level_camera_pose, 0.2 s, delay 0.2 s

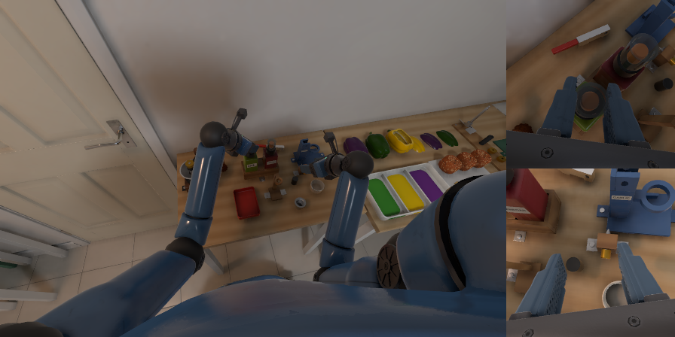R 210 628 434, -29 79 54, 88 0 47, 56. L -8 582 487, 42 76 49, 75 0 -66, 31. Base. Camera 754, 0 83 56, 100 0 0
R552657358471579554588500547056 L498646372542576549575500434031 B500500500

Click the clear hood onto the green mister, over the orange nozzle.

L498647372542577548575499434056
